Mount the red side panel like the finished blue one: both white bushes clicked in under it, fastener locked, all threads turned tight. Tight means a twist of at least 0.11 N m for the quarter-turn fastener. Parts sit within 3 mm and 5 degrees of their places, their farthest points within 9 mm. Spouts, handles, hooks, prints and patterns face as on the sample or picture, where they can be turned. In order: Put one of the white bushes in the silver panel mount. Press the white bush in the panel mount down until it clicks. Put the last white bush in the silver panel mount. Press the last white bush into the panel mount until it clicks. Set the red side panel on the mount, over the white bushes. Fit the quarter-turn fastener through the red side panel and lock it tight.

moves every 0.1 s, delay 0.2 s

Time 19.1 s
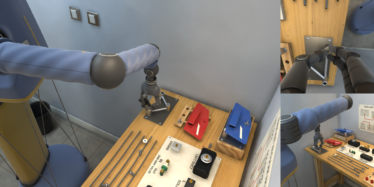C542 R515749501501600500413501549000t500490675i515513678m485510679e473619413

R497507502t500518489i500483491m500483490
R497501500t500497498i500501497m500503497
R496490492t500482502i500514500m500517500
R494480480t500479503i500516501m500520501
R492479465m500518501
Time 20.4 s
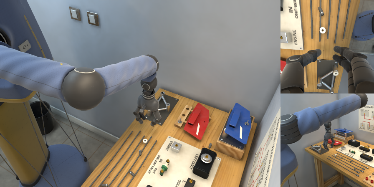C542 R510743466500600501413499549036t500470677i515529678m485529678e457612382

R497516483
R499513492
R499508498
R499503500
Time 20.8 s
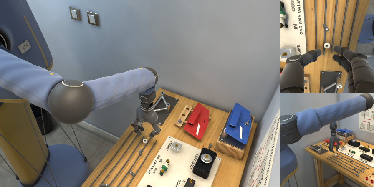C542 R508749452499600501413499549036t500470677i515529678m485529678e451615373

hold
R499499501
hold
hold
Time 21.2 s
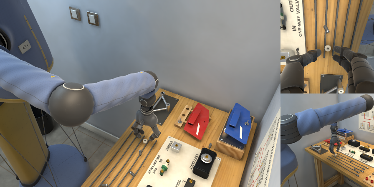C542 R508751451499600500413499549036t500470677i515529678m485529678e451617373

hold
R499501501
R498505500
R498508500
R499510500
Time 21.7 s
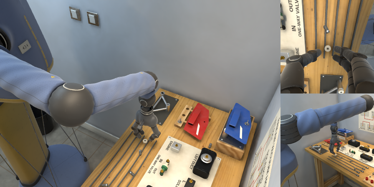C542 R508752451499600500413499549036t500470677i515529678m485529678e451617373

R499511500
R499511501
R499509501
R499507501
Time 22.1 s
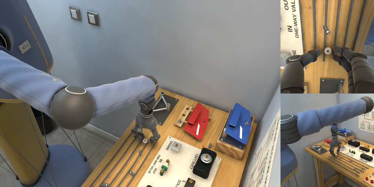C542 R508757451499600500413499549036t500470677i515529678m485529678e452620373

R498504501
R498502501e501500501
Re500499500
hold
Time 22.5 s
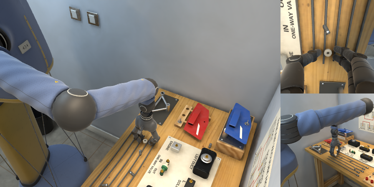C542 R507760451499600500413499549036t500470677i515529678m485529678e452623373

hold
hold
Rt500504500i500496500m500496500
Rt500512500i500488500m500488500
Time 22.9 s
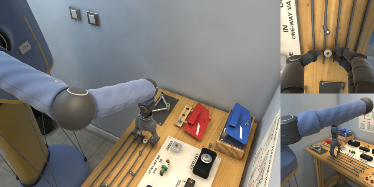C542 R507760450500600500413499549036t500470677i515529678m485529678e452622374

Rt500512500i500488500m500488500
Rt500508500i500492500m500493500
Rt500503499i500497499m500497499
Rt500506497i500496498m500495498
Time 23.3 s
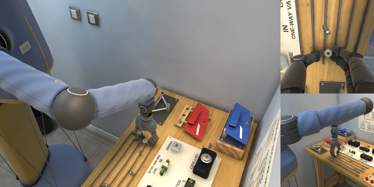C542 R507760451500600501413499549016t500480677i515519678m485519678e452622374

Rt500509496i500494497m500493497
hold
R499497501t500509497i500493498m500493498
R499493501m500493498
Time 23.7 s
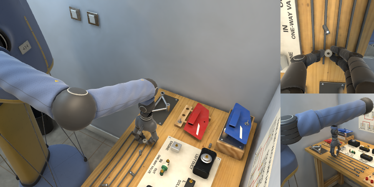C542 R507760451500600501413499549014t500482676i515518678m485518678e452622374

R500486502500500499500
R500473504500500495500t500508497
R500463509499500490500
R502462522499500486500e495481496
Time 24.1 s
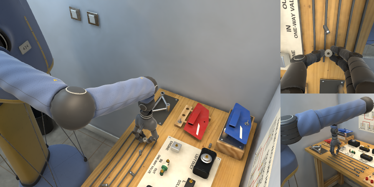C542 R508756451501600501413501549013t500482676i515518678m485518678e452620373

R507467537501500484500e503486506
R511477547502500483500e510494514
R512488551503500483500
R512493552504500484500
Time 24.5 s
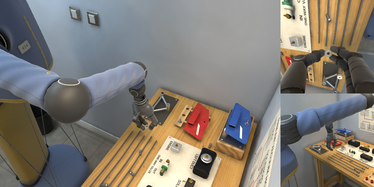C542 R511741462523597501415519549013t500482676i515518678m485518678e450612372

R512494551505500486500e516511521
R513495552505499489500e517510524
R512496552505499492500e518511527
R513497552505499496500e518511529
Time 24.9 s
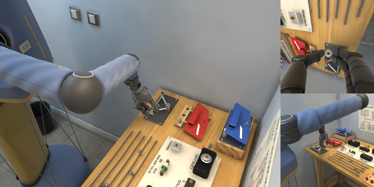C542 R517738484543590506421534551013t500482676i515518678m485518678e457614382

R515497553504499499500e519509534
R515497552503499503500e519505538
R514498552502499507500
R514498550500499510500
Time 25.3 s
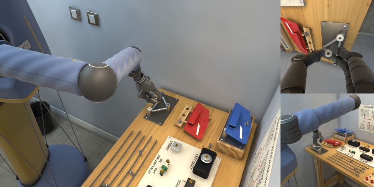C542 R524738507546588512422534552013t500482676i515518678m485518678e466617397

R514499546498499512500
R513499541496499514500
R511500535495500516500e514500557
R509500528495500516500e511500555
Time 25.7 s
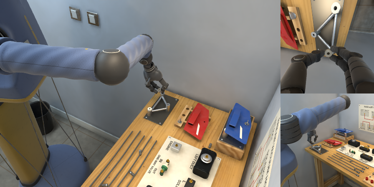C542 R530738528531594512416521551013t500482676i515518678m485518678e475618418

R507501522494500515500
R504501514495500512500
R502500509496500509500
R500499504497500506500e502500525
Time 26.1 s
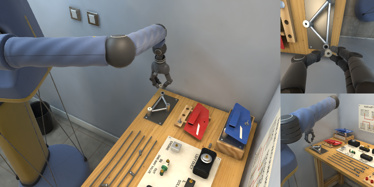C542 R533739539508600504413505550013t500482676i515518678m485518678e479618442

R499499503e501495518
R499499501499500501500e500493512
R499499501e499493508
hold
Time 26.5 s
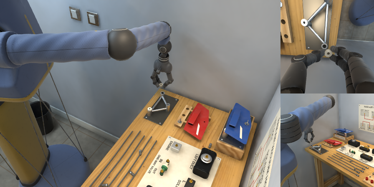C542 R534739540500600500413500550013t500482676i515518678m485518678e480617452

hold
hold
hold
hold
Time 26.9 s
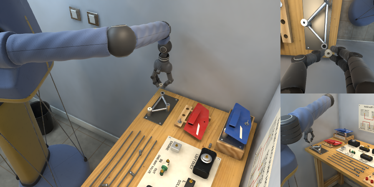C542 R534739540500600500413499549013t500482676i515518678m485518678e480614454

hold
R501504500
R503509498500500501500
R504513497
R504514497501500501500
R504514497
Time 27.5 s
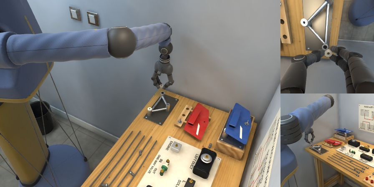C542 R535742539499600500413499549013t500482676i515518678m485518678e480616454

R504511496500500501500
R501508499
R499505501
R499504501
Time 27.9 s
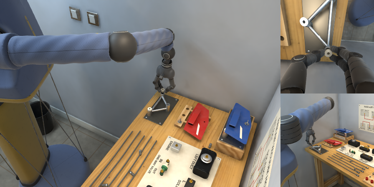C542 R537748538497600501413497549013t500482676i515518678m485518678e481621454

R499504501
R499505501
R499504501
R499503501
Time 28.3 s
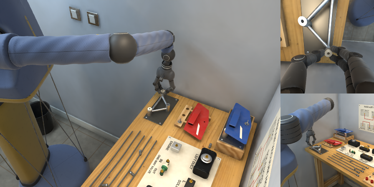C542 R537750538497600501413497549013t500482676i515518678m485518678e481622455

R499502501
hold
hold
Rt500504499i500496499m500496499
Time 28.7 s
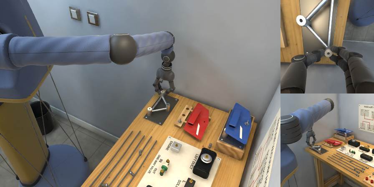C542 R537752538497600501413497549013t500482676i515518678m485518678e481624455

R499499501t500501500i500499500m500499500
Rt500499500i500502500m500502500
R499499501t500497500i500503500m500503500
R499498501t500497500i500504500m500504500
R499496501
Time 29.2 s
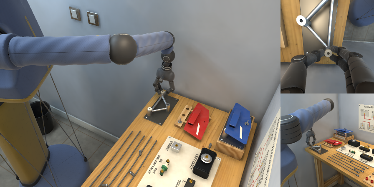C542 R537752538497600501413497549015t500481676i515519678m485519678e481624455

R499493501500500499500t500498500
R498490501t500498500
R498489502499500498500
R498490502
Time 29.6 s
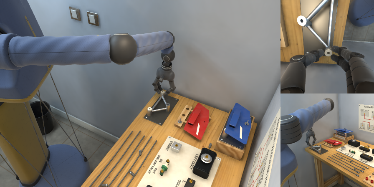C542 R537751538497600501413497549022t500478676i515523678m485522678e481623454

R497493502499500499500t500499500
R498496502
hold
R499499501
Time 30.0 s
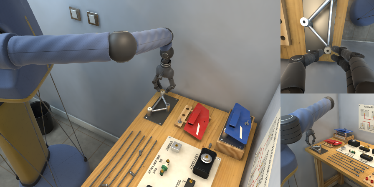C542 R537747538500600500413499549024t500476677i515523678m485523678e480620454

hold
hold
Rt500504500i500495500m500495500
R498500501t500505500m500494500
Rt500505500i500495500m500494500
